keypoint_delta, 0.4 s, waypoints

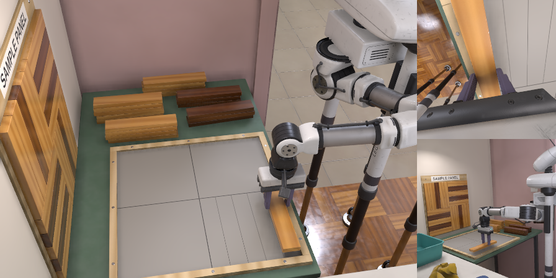R 185 917 777, 0 100 0, -99 0 -15, 44. Base. Camera 977, 0 67 75, 100 0 0

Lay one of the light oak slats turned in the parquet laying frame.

R504512502489501499507500501
